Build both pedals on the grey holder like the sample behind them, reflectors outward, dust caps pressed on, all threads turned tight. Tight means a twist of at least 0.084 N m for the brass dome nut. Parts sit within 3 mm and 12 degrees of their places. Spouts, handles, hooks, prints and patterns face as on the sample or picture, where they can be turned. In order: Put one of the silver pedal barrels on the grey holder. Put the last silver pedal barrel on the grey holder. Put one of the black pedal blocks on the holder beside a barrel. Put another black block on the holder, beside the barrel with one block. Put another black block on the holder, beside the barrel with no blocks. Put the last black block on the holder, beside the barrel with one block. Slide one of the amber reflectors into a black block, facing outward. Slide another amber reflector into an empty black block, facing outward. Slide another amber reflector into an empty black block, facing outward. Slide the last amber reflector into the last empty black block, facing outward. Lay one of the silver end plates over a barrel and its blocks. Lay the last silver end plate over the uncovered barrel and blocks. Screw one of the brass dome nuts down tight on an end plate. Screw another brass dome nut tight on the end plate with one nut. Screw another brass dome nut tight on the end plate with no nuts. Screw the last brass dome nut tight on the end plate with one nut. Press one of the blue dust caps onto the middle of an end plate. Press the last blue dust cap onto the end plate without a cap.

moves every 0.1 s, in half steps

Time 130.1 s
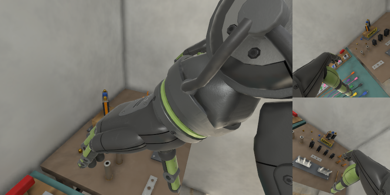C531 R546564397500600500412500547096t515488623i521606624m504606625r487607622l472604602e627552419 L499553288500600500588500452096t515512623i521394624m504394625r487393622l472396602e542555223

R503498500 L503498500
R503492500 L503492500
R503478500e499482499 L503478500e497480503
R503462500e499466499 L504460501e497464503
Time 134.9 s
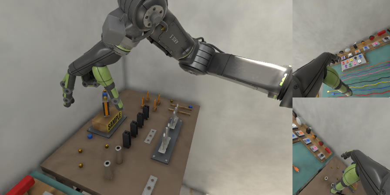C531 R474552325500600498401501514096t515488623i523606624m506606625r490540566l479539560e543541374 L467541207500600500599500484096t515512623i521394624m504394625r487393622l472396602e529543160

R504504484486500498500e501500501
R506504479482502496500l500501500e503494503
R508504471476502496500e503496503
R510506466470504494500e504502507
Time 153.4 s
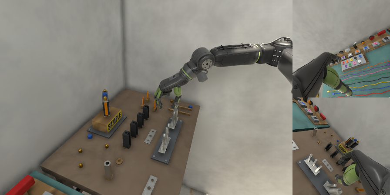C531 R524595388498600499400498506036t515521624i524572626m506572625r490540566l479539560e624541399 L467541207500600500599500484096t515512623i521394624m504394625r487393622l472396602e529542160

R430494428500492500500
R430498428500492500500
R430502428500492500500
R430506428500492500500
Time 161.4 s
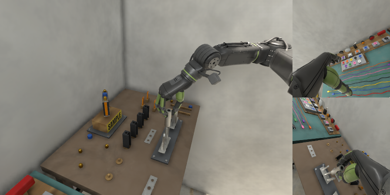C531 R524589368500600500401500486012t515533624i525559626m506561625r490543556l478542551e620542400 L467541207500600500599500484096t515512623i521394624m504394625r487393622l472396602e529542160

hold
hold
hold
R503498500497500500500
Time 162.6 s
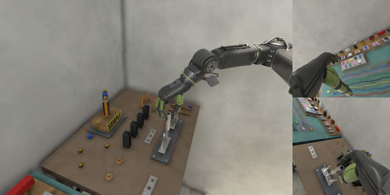C531 R524592368499600494401498486012t515533624i525559626m506560624r490543556l478542551e621542400 L467541207500600500599500484096t515512623i521394624m504394625r487393622l472396602e529542160

hold
R503502497
hold
R501498499
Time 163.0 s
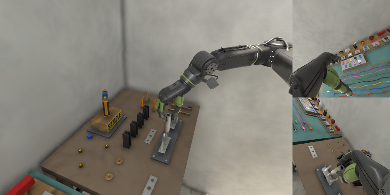C531 R524594368499600494401498486012t515533624i525559626m506560624r490543556l478542551e621542400 L467541207500600500599500484096t515512623i521394624m504394625r487393622l472396602e529542160

hold
R501506499
R501522499
R501540499
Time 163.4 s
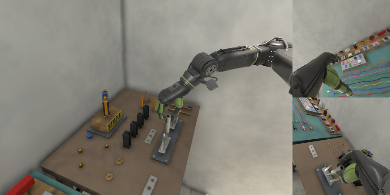C531 R524596368499600494401498486012t515533624i525559626m506560624r490543556l478542551e621542400 L467541207500600500599500484096t515512623i521394624m504394625r487393622l472396602e529542160

R503552500
R503554500
R501554499
R501544499
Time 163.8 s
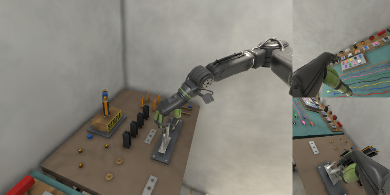C531 R524608368499600494401498486012t515533624i524559626m506560624r490543556l478542551e618542400 L467541207500600500599500484096t515512623i521394624m504394625r487393622l472396602e529542160

R501530499
R501514499
hold
R501498499
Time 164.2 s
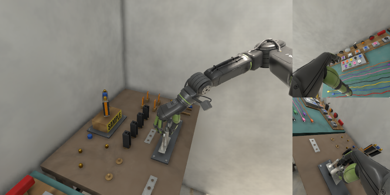C531 R524612368499600494401498486012t515532624i524559625m506560624r490543556l478542551e617543401 L467541207500600500599500484096t515512623i521394624m504394625r487393622l472396602e529542160

hold
Rt504517495m500493497
Rt502508498i499495498m500497499
Rt500499500i500501500m500501500
Rt500498500i500503500m500503500
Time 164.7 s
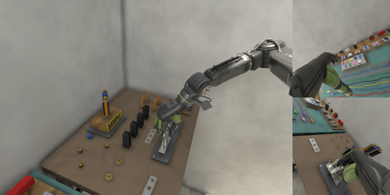C531 R524612368499600494401498486014t515531624i525560626m506561625r490543556l478542551e617543401 L467541207500600500599500484096t515512623i521394624m504394625r487393622l472396602e529542160

Rt500496500i500504500m500505500
Rt500490499i501513499m500511500r500499502l500499501
Rt500491500i499511500m500509501r500498506l501498505
Rt500495500i499507500m500505501r500499504l500499504
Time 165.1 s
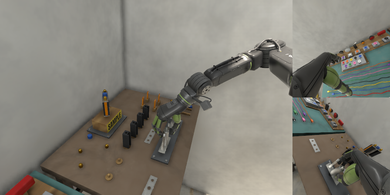C531 R524612368498600494401498486033t515523624i525571625m506571625r490542558l478540552e617543401 L467541207500600500599500484096t515512623i521394624m504394625r487393622l472396602e529542160

Rr500497504l501498504
Rr500498504l500499504
Rl501500504
hold
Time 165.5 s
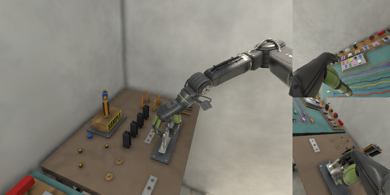C531 R524612368498600494401498486035t515522624i524572625m506572626r490539564l479539558e617543401 L467541207500600500599500484096t515512623i521394624m504394625r487393622l472396602e529542160

Rr500500502
R503488500l500500501
R501474499r500501501
R501460499r500501501e510502498
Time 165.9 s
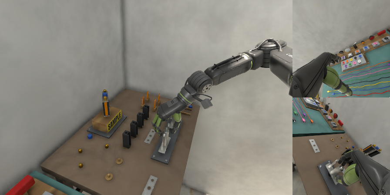C531 R524611368499600494401498486035t515522624i524572625m506572626r490539566l479539559e618542400 L467541207500600500599500484096t515512623i521394624m504394625r487393622l472396602e529542160

R501454499e511502500
R503456500e510502498
R501462499e506500500
R501478499e501500501
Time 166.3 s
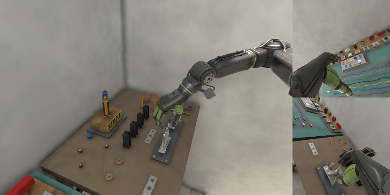C531 R524601368498600494401498486035t515522624i524572625m506572626r490540566l479539560e620543400 L467540207500600500599500484096t515512623i521394624m504394625r487393622l472396602e529543160

R501490499e500500500
hold
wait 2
Rt500498501i499502501m500499499
Rt500490502i498512502m499487491
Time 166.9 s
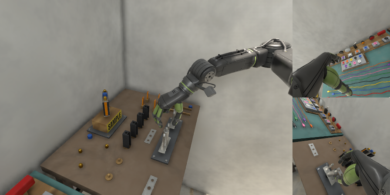C531 R524600368499600494401498486037t515520625i523574626m506570625r490540566l479539560e620543400 L467541207500600500599500484096t515512623i521394624m504394625r487393622l472396602e529543160

Rt500478501i496523501m499475474
Rt500473499i494525499m500475462
Rt500477497i494520496m501488465
Ri495511497m501498478
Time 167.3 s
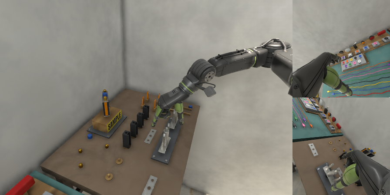C531 R524600368499600494401498486067t515491624i517603625m506544582r490540566l479539560e620543400 L467541207500600500599500484096t515512623i521394624m504394625r487393622l472396602e529543160

Rm501500489
Rm500499495
Rm500499497
Rt500502501i500495502
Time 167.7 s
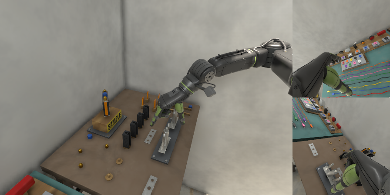C531 R524600368499600494401498486071t515488623i515606624m506544575r490540566l479539560e620543400 L467541207500600500599500484096t515512623i521394624m504394625r487393622l472396602e529543160

R493492504500492500500t500511501i500483502
R483482512500480500500t500512501
R472480518501470501500t500512501i500489500
R464486521501466501500i500491499
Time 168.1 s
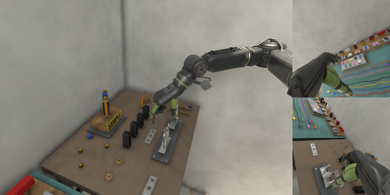C531 R520598371499600495405498470048t515502627i515588626m506543574r490540566l479539560e617543401 L467541207500600500599500484096t515512623i521394624m504394625r487393622l472396602e529543160

R458492524501464501500i500489500
R460496525503464503500t500503498i500488500
R460500525503464503500t500507499i500494500
R460502525503464500500t500509500i500495500e439500503
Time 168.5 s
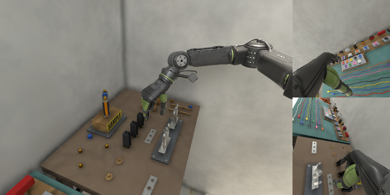C531 R511598376499600496414497449038t515507625i515576625m506543574r490540566l479539560e606544402 L467541207500600500599500484096t515512623i521394624m504394625r487393622l472396602e529543160

R460504525503464500500t500511500i500496500e436500500
R460508525503464503500t500511500e433502498
R461512524503464503500t500500499i500497500e432504493
R462512522504464501500t501505499i501491498m500500499r500500498l500500499
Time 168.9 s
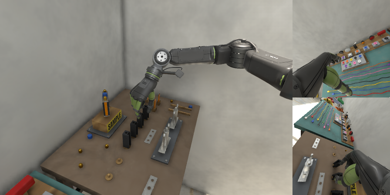C531 R502600381500600497431498428025t515518624i515572626m506543574r490540566l479539560e591544401 L467541207500600500599500484096t515512623i521394624m504394625r487393622l472396602e529543160

R462516522504464501500t500501500i500499500m500500501r499500500l500499500
R465520522501464501500t500508499i500495499m500500499r500500499l500500499
R468526519501466501500t499499501i499504501m500500501r500500501l501500500
R474532516504466501500t500501500
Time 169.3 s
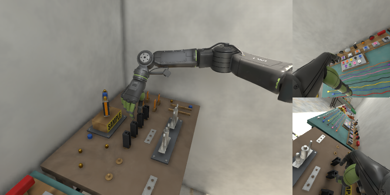C531 R493605386500600498455498411021t515520624i515570625m506543574r490540566l479539559e576547397 L467541207500600500599500484096t515512623i521394624m504394625r487393622l472396602e529542160

R485534510504474501500
R494532503
R500522500i500501500
hold
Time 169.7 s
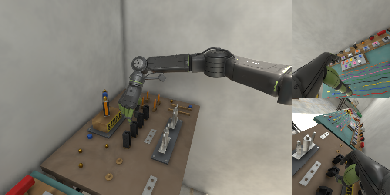C531 R491611387499600499463499407021t515521624i515572626m506543575r490540566l479539559e569551393 L467541207500600500599500484096t515512623i521394624m504394625r487393622l472396602e529542160

hold
R503498500
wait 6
R503496497
hold
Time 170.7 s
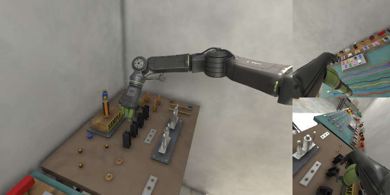C531 R491611387499600500462499407021t515521624i515572626m506543575r490540566l479539559e569551394 L467541207500600500599500484096t515512623i521394624m504394625r487393622l472396602e529542160

hold
R504508498
R504520498500498500500
R504530498
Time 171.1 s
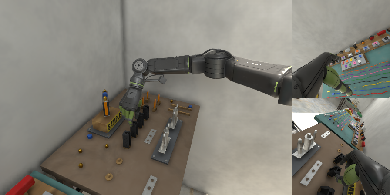C531 R492614387499600500463499407021t515521624i515572626m506543575r490540566l479539559e569552393 L467541207500600500599500484096t515512623i521394624m504394625r487393622l472396602e529542160

R501532499
R503526497
R503516497
R501508499
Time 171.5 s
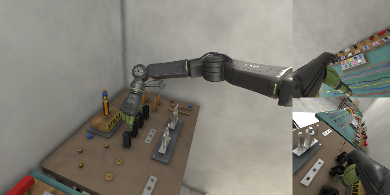C531 R492620387500600499463499407021t515521624i515572626m506543575r490540566l479539559e568554393 L467541207500600500599500484096t515512623i521394624m504394625r487393622l472396602e529542160

hold
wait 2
Rt500504501i500494500
hold
Rt500504500i500494500
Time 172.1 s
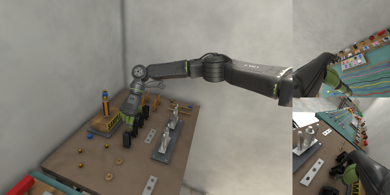C531 R492620387499600499463499407017t515524625i515568626m506543574r490540566l479539559e567555392 L467541207500600500599500484096t515512623i521394624m504394625r487393622l472396602e529542160

Rt500506500i500494500
Rt500506500i500494500
Rt500505500i501493500
Rt500504499i501494499
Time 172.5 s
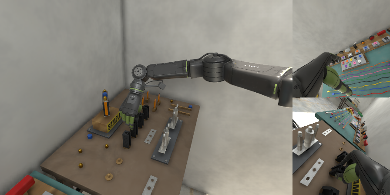C531 R492620387499600499463499407010t515528625i515564626m506543575r490540566l479539559e568555392 L467541207500600500599500484096t515512623i521394624m504394625r487393622l472396602e529542160

Rt501512496i502488495m500500497r500500498l500500498
Rt502519493i503482492r500500497
Rt502521493i503481493m500500497r500500497l500500497
R503488497i503481493m500500497r500500497
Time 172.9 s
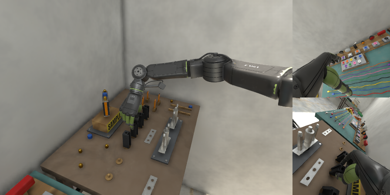C531 R492620387499600499463499407009t515529624i516562625m506543572r490540564l479539558e568555392 L467541207500600500599500484096t515512623i521394624m504394625r487393622l472396602e529542160

R503474497m500500497r500500497l501501498
R503460500500508500500m500500497r500500497l501501498e509478508
R504452498500522500500
R508448500500534500500m500500497r500500497l500500498
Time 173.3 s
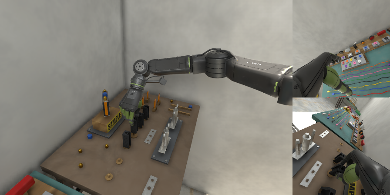C531 R492613387499600500457499410009t515529624i517562625m506543568r490540560l479540555e571551395 L467541207500600500599500484096t515512623i521394624m504394625r487393622l472396602e529542160

R513448501500538500500
R517450502500540500500m500500497r500501498l500500498
R523452502500538500500
R526454502499538501500t503520494m500501498r500501499l500501498
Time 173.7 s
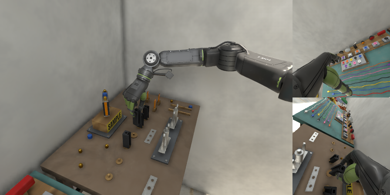C531 R495603388500600500433500426009t515529624i517562625m506544565r490541558l479540552e583546399 L467540207500600500599500484096t515512623i521394624m504394625r487393622l472396602e529542160

R530456503499538501500
R535460503499538499500m500501498r499501499
R538462503499540499500
R540466505500540500500
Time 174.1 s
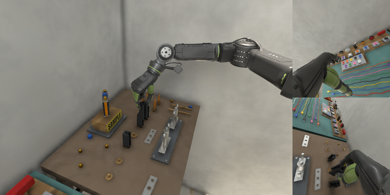C531 R501596389500600500416499445009t516529624i517562625m506545563r490542557l478541551e597543402 L467541207500600500599500484096t515512623i521394624m504394625r487393622l472396602e529542160

R541468506500538500500r500501499l500501500
R544470506500538500500
R547474506500538500500
R547478506500538500500
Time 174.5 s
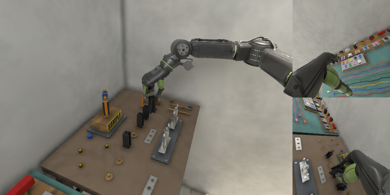C531 R510589390499600500404499471009t516529624i517562625m506545562r490542556l478542551e610543402 L467541207500600500599500484096t515512623i521394624m504394625r487393622l472396602e529542160

R547480506499538499500
R548482507499538499500
R548486507500540500500e549506489
R551490507500540500500e548510487 Le496504502
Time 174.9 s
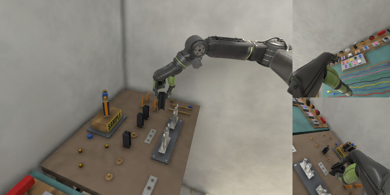C531 R521586393499600500400499504009t516529624i517562625m506545562r490543556l478542551e622543400 L467541207500600500599500484096t515512623i521394624m504394625r487393622l472396602e529543160

R552492506500538500500e545510487 Le497502500
R551496507500538500500
R550504506500538500500
R541512506499528499500
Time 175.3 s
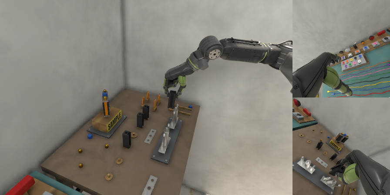C531 R532586395499600500405499532009t516529624i517562625m506545562r490543556l478542551e632544397 L467540207500600500599500484096t515512623i521394624m504394625r487393622l472396602e528543160

R527520504
R514518500
R504508498501500499500
hold
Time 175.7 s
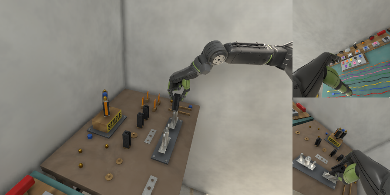C531 R535589395499600500407499537009t516529624i517562625m506545562r490543556l478542551e635544395 L467541207500600500599500484096t515512623i521394624m504394625r487393622l472396602e528543160

R501498499
hold
hold
R501500499501502501500
R500504500503506500500
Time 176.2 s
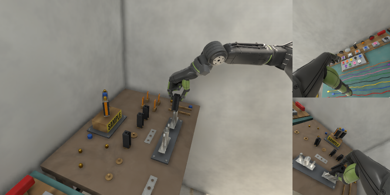C531 R535589395499600501407499538009t516529624i517562625m506545562r490543556l478542551e635544395 L467541207500600500599500484096t515512623i521394624m504394625r487393622l472396602e528543160

R500506500503508500500
R501508499t504520494r500501500
R501510499
R501510499
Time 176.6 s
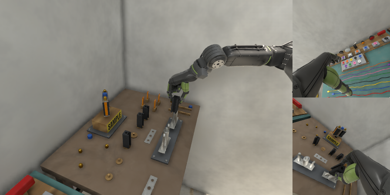C531 R535592396500600502409499541009t517529624i517562625m506545562r490543556l478542551e634544396 L467541207500600500599500484096t515512623i521394624m504394625r487393622l472396602e528543160

R501510499
R504510498
R503498500
hold
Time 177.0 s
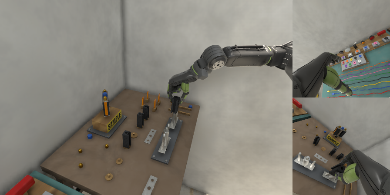C531 R535592395499600502409499541009t518529624i517562625m506545562r490543556l478542551e634544396 L467541207500600500599500484096t515512623i521394624m504394625r487393622l472396602e528543160

hold
hold
hold
Rt501520494
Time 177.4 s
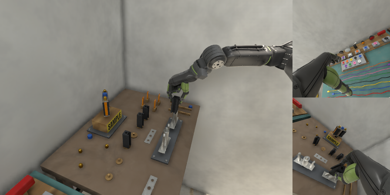C531 R535592396500600502409499541009t518529624i517562625m506545562r490543556l478542551e634544396 L467541207500600500599500484096t515512623i521394624m504394625r487393622l472396602e528543160

R501498499501498501500
R503496500503492500500
R504494501504486498500
R503494500503490500500
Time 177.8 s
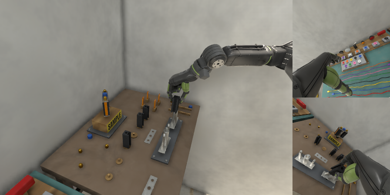C531 R535592396500600504406499535009t517529624i517562625m506545562r490543556l478542551e635543395 L467541207500600500599500484096t515512623i521394624m504394625r487393622l472396602e528543160

R503496497501496501500
R503502497
R503506500
R503508500
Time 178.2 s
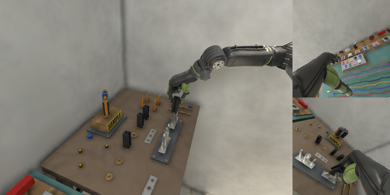C531 R535593396499600504406498534009t517529624i517562625m506545562r490543556l478542551e635543395 L467541207500600500599500484096t515512623i521394624m504394625r487393622l472396602e528543160

R501510499
R501510499
R501510499
R501508499t500520493
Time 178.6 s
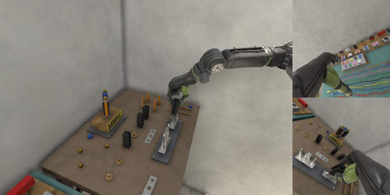C531 R535595396499600504406498534009t517529624i517562625m506545562r490543556l478542551e635543395 L467541207500600500599500484096t515512623i521394624m504394625r487393622l472396602e528543160

R501508499
R503508497
hold
R501500499
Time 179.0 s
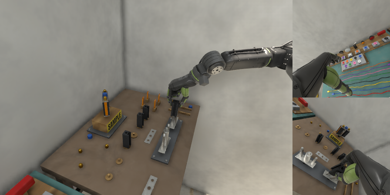C531 R535597396499600504406498534009t516529624i517562625m506545562r490543556l478542551e635543395 L467541207500600500599500484096t515512623i521394624m504394625r487393622l472396602e528543160

hold
hold
R501510499
R501524499
R501536499
